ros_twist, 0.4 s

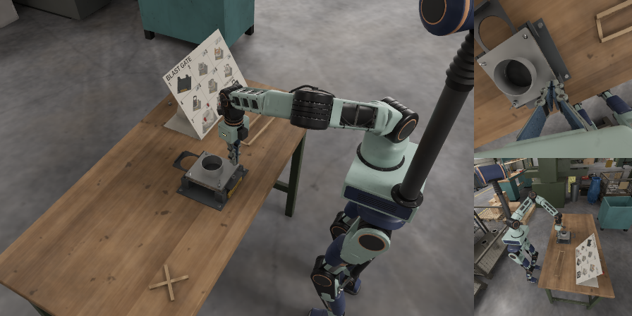R 496 134 98, 0 0 -100, -23 -97 0, 2. Base. Camera 6 1011 1140, 33 -61 -72, -88 -47 -1

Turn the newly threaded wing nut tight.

twist: {linear: {x: 0.002, y: 0.000, z: 0.000}, angular: {x: 0.00, y: 0.00, z: -1.07}}
gripper: {position: 0.039}
cmd_vel: {linear: {x: 0.000, y: 0.000}, angular: {z: 0.000}}
